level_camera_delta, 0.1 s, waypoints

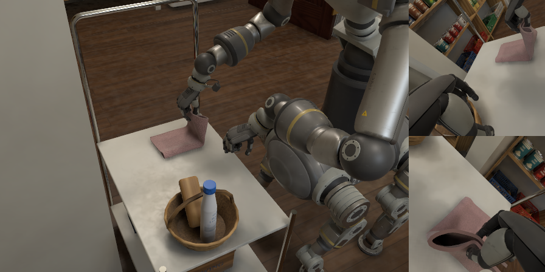R -32 833 1098, 18 98 9, -87 21 -45, 0, tips 13 31 103, 14 47 104, 6 37 53, -8 36 47, -18 35 43. L 108 760 842, 0 100 0, 99 0 -13, 31, tips 13 -9 104, 13 -69 105, 5 -36 62, -9 -34 55, -18 -32 50. Camera 1366, 1 64 77, 100 -2 0

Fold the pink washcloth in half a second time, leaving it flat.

R500500500500500500500t500508497i501492497m500500501r500500500l500500501 L500500500500499500501t501500500i500500500m500500500r500500500l501500499
